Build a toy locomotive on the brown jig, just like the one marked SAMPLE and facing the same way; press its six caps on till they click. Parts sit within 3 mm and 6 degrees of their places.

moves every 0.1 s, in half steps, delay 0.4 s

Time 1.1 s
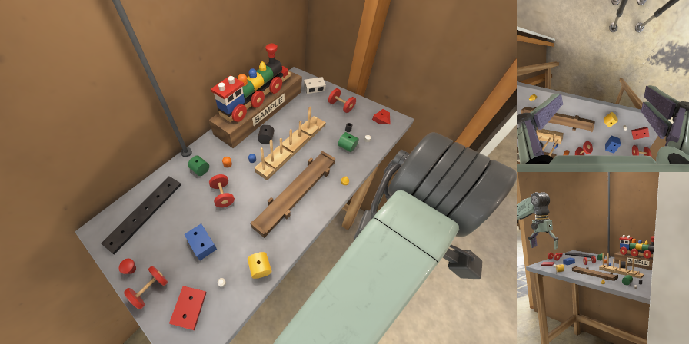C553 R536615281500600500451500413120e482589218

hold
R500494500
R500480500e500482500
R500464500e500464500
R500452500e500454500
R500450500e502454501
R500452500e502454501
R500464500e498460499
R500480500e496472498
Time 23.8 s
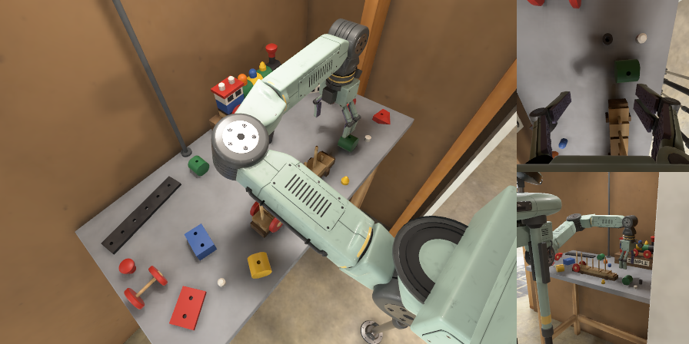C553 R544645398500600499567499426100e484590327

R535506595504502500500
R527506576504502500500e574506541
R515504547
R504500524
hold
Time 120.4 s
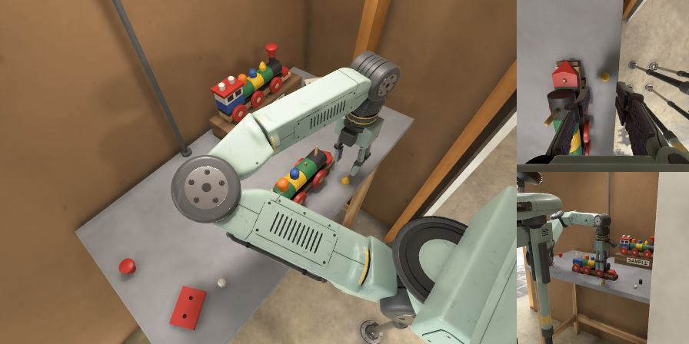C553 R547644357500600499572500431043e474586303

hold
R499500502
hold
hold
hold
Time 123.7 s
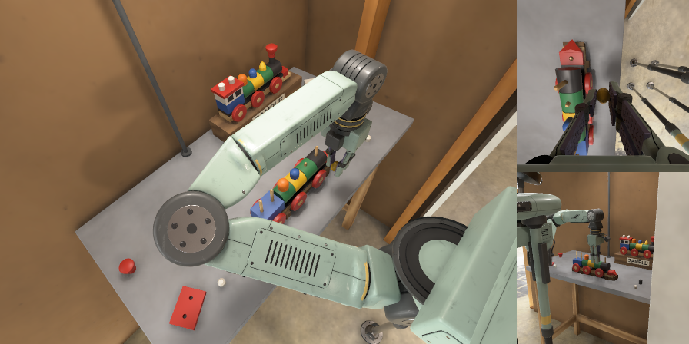C553 R533634351500600501572500431020e469588286

hold
hold
R500500500
hold
hold
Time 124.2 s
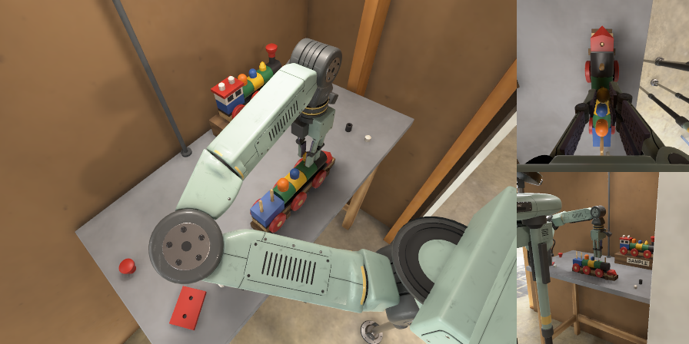C553 R519633357500600500572500431020e468592285

hold
R500510500
R500518500
R498522499
R500518500
R500516500
R500516500
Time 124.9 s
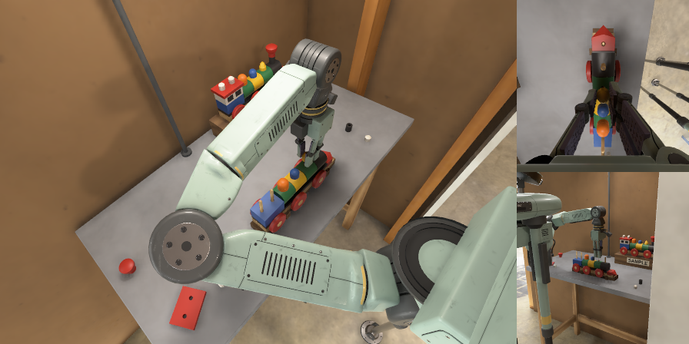C553 R519634357500600500572500431020e468593285

R500518500
R500516500
R500512500
hold
hold
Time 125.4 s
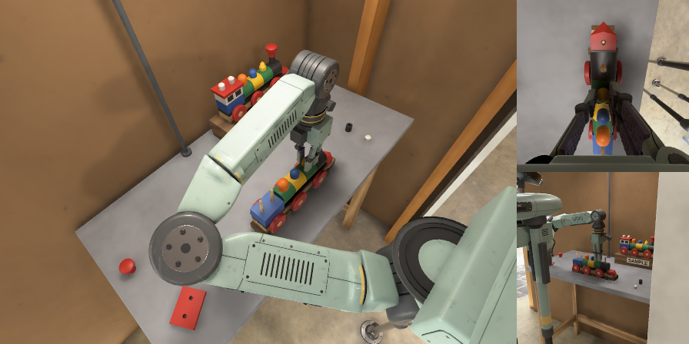C553 R519639357500600500572500431020e467595285

hold
R500506500
R500502500
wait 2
R500502500498500499512
hold
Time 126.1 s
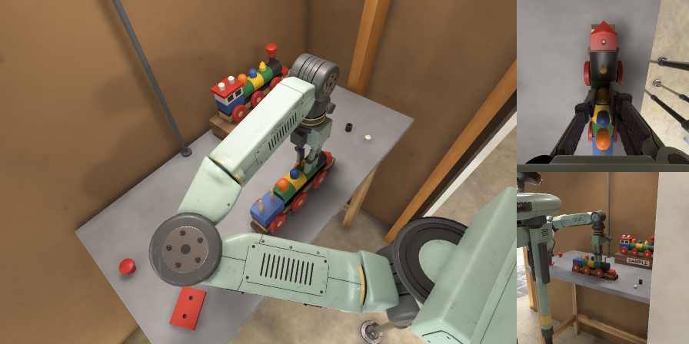C553 R519640357500600501572501431020e467595285

hold
hold
R500498500
hold
R500494500
R500482500
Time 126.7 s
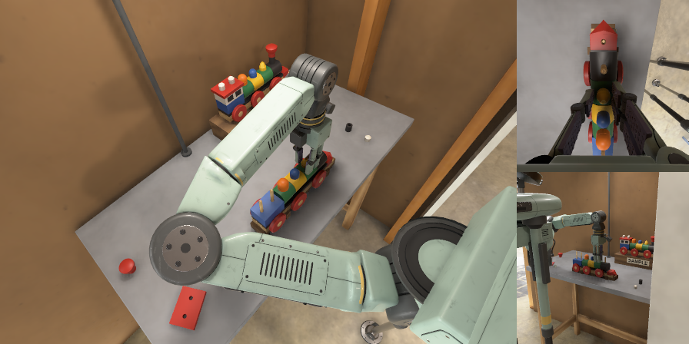C553 R519640357500600500572500431032e467595285

R500464500
R501444503
R511442514500500500510
R523454529
R541474552
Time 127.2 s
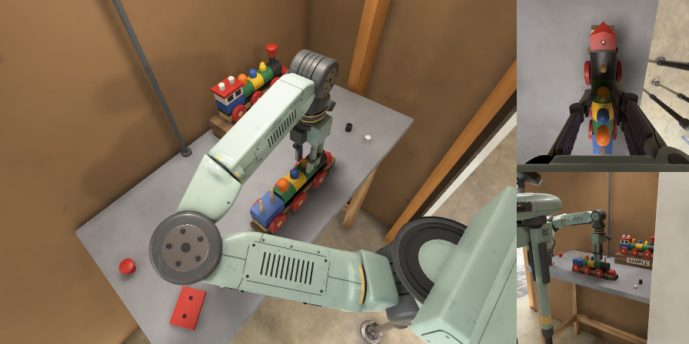C553 R519637357500600500572500431032e467594285

R558492573
R568510585
R570530588
R568546585
R568556585
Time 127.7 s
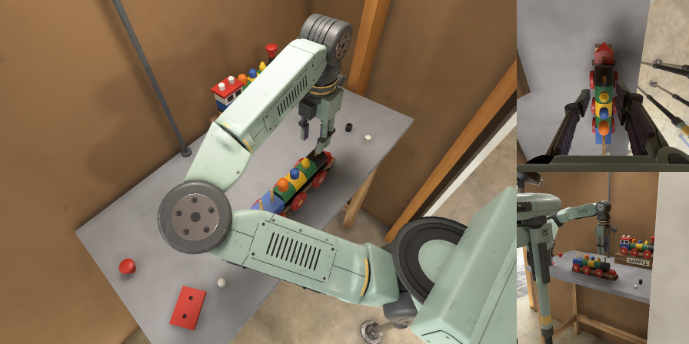C553 R525626365500600500572500431042e471587293

R566562584
R565562581
R563560580
R560556574
R548546561
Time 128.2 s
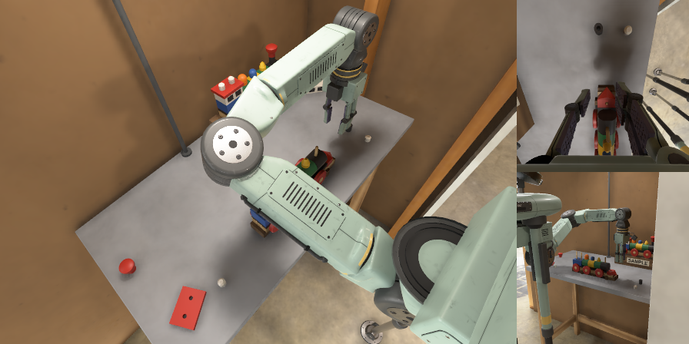C553 R544636387500600499572499431042e482585319

R536536544
R520522528
R510510512
hold
hold
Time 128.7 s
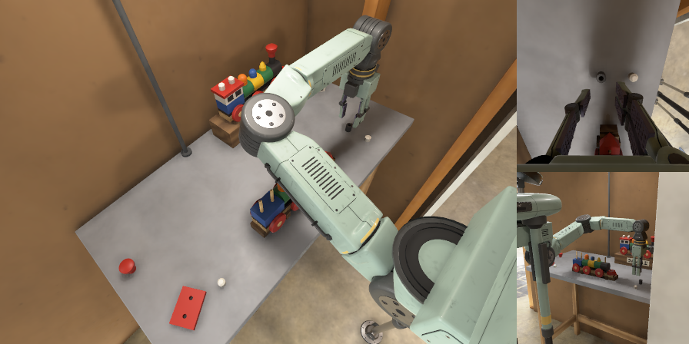C553 R560650407500600499572499431042e498592342

hold
hold
R497510501
R497522501
R497536501
R498542499
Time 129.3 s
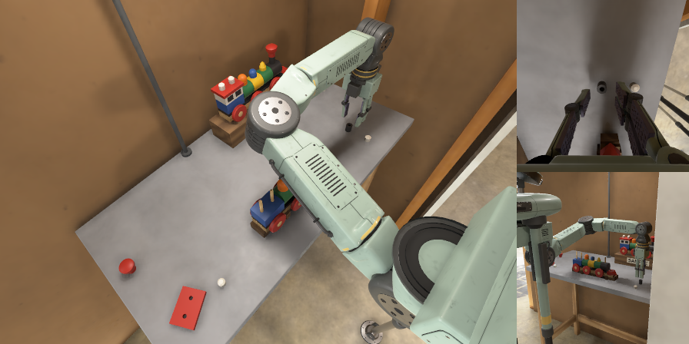C553 R561652408500600500572500431042e499593343

R500538500
R500530500500500500467
R500516500
R500506500
R500502500
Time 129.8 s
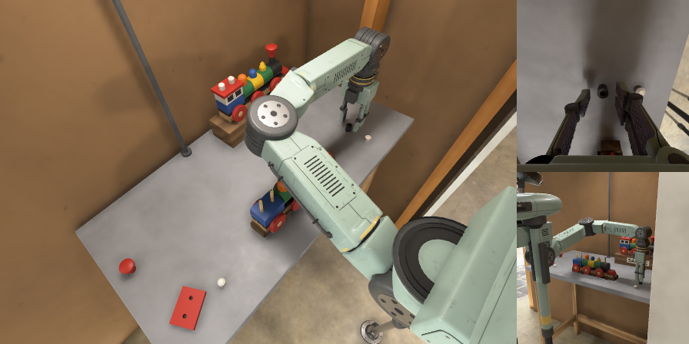C553 R561659408500600500572500431042e497597343

hold
hold
hold
hold
hold
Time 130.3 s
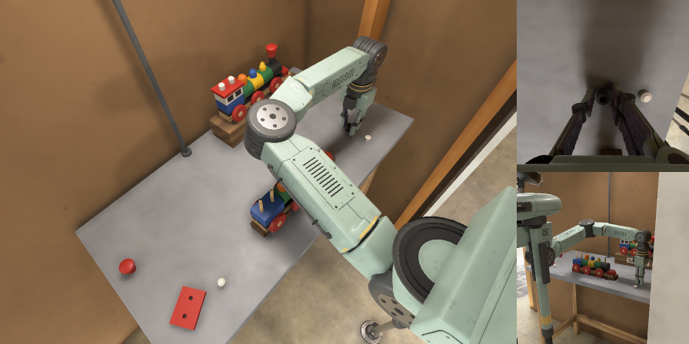C553 R561663408500600500572500431019e497598344

hold
R498488499
R494474495
R482458478
R469446458
R454436439
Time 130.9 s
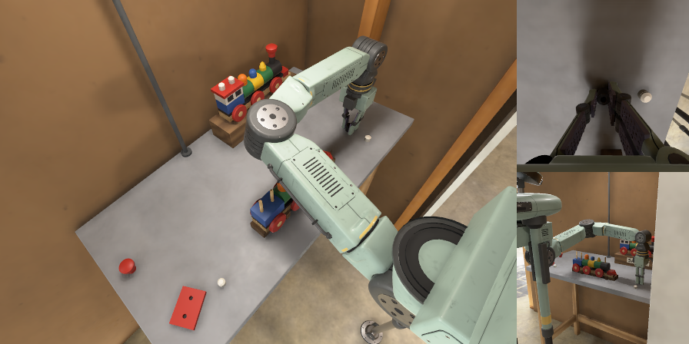C553 R561662408500600500572500431018e497598344

R443432425e449470428
R437430420e447474418
R437430420
R440432419
R440432419
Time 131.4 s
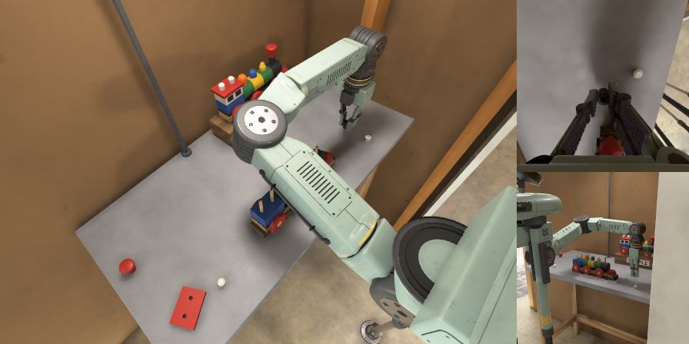C553 R553649398500600501572501431017e488590331

R440440419
R440454423
R454478439
R468494457
R481502475
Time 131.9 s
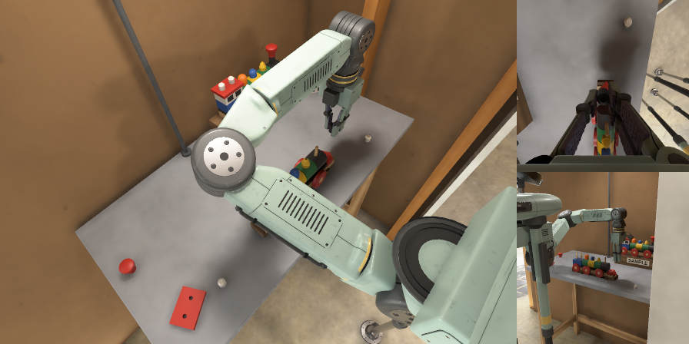C553 R538632379500600501572501431017e478585312

hold
hold
hold
hold
hold
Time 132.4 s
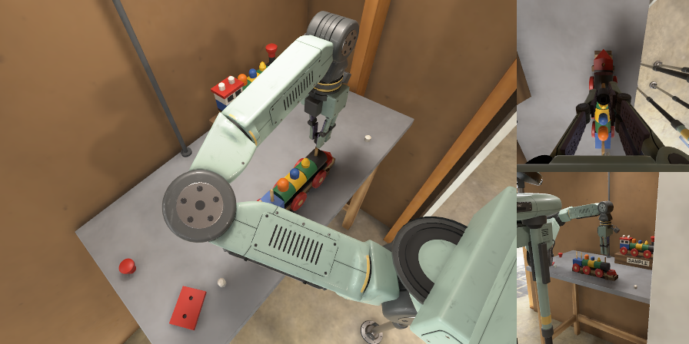C553 R527627365500600500572500431017e472585295

hold
R500510500
R500520500
R500524500
R500522500
R500530500
R500538500
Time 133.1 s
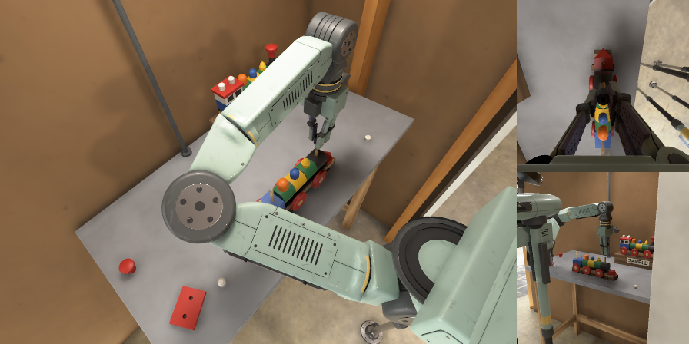C553 R527627365500600500572500431017e472585296

R500536500
R498528499
R500516500
R500508500
hold
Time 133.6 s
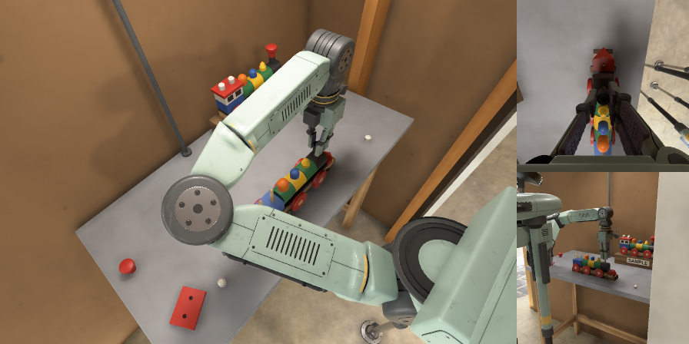C553 R527636365500600500573500431017e471589296

hold
R500502500500500500512
hold
hold
hold
hold
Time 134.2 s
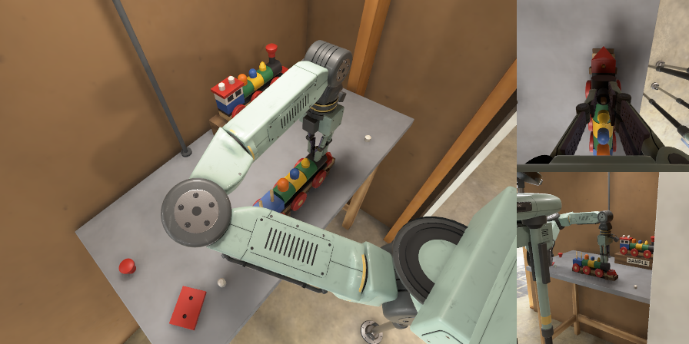C553 R527639365500600500573500431017e470590295

hold
R500492500
R500478500
R496460498500500500528
R490444493
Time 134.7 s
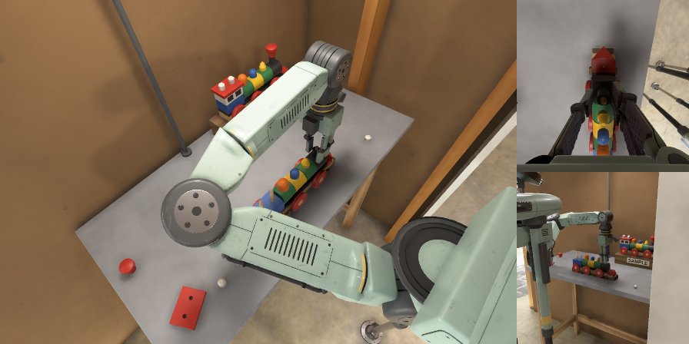C553 R527639365500600500573500431030e470590295

R470444483
R444458468
R416476454
R397488443e487518404
R388494438e498506392
